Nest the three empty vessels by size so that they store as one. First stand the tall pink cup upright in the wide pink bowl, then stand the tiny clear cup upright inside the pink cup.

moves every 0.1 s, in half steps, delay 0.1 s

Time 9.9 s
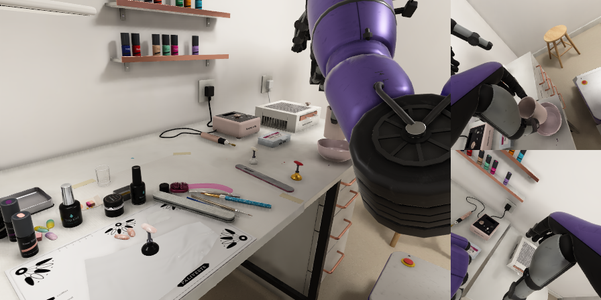C522 R584506500500600500426500568168t526482716i537682718m507683719r478684713l451681680e690439568 L583550446500600500455501411036t527461717i526377719m511421610r482425598l461427589e555533312

L506548494
L502542498
L500530498
L502518498
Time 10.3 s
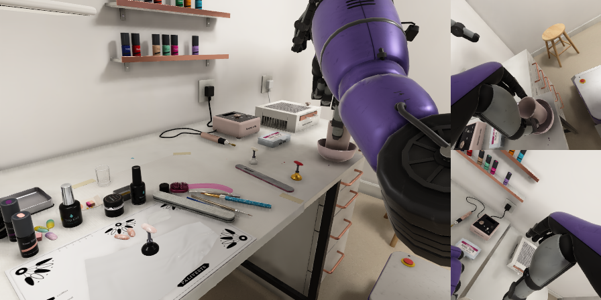C522 R584506500500600500426500568168t526482716i537682718m507683719r478684713l451681680e690439568 L584560445501600500455500411036t527461717i526377719m511421610r482425598l461427589e559536308

hold
hold
hold
Lt500487498i502513498
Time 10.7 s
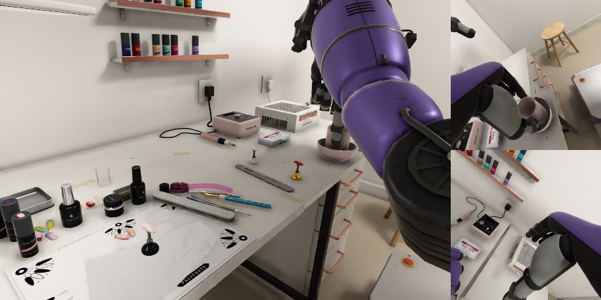C522 R584506500500600500426500568168t526482716i537682718m507683719r478684713l451681680e690439568 L584561445501600500455500411036t527461717i526377719m511421610r482425598l461427589e559536307

L502494500t500496499i501504499
L502474498t500501500i500499500l500500501
L500450498t500502500i500498500l500500501
L492428496t500503500i500497500l501500500e475484539
